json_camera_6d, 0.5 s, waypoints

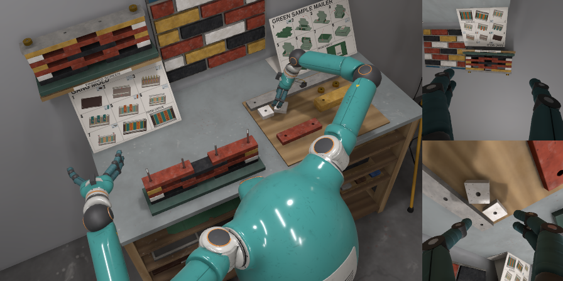R 287 -187 1848, -22 57 79, -21 76 -61, 73, tips 0 -46 145, 12 44 147, -12 44 147. L -338 69 1254, -25 -53 81, -96 28 -11, 126, tips 0 75 145, 12 -74 147, -12 -74 147. Base. Camera 1421, -10 -65 -76
{"right": {"position": [0.287, -0.187, 1.848], "rotation": [0.953, 0.300, 0.052, -0.207, 0.761, -0.615], "gripper": 0.073, "thumb": [0.000, -0.046, 0.145], "index": [0.012, 0.044, 0.147], "middle": [-0.012, 0.044, 0.147]}, "left": {"position": [-0.338, 0.069, 1.254], "rotation": [0.166, 0.799, 0.578, -0.955, 0.276, -0.107], "gripper": 0.126, "thumb": [0.000, 0.075, 0.145], "index": [0.012, -0.074, 0.147], "middle": [-0.012, -0.074, 0.147]}, "base": [0.000, 0.000, 0.000]}

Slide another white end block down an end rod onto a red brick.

{"right": {"position": [0.321, -0.196, 1.881], "rotation": [0.937, 0.346, 0.043, -0.251, 0.754, -0.607], "gripper": 0.073, "thumb": [0.000, -0.046, 0.145], "index": [0.012, 0.044, 0.147], "middle": [-0.012, 0.044, 0.147]}, "left": {"position": [-0.338, 0.069, 1.254], "rotation": [0.166, 0.799, 0.578, -0.955, 0.276, -0.108], "gripper": 0.126, "thumb": [0.000, 0.075, 0.145], "index": [0.012, -0.074, 0.147], "middle": [-0.012, -0.074, 0.147]}, "base": [0.000, 0.000, 0.000]}
